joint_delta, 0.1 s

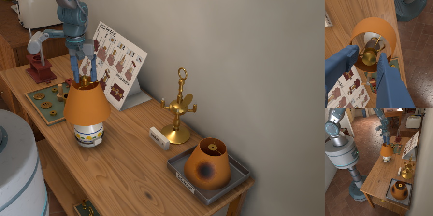R joints -22 41 111 0 27 -23, 503 188 297, 0 0 -100, -70 71 0, 42. Torso joints 414. Base. Camera -142 -660 948, 65 47 -59, 62 -78 7

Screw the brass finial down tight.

R507496509499495223500 B500500500
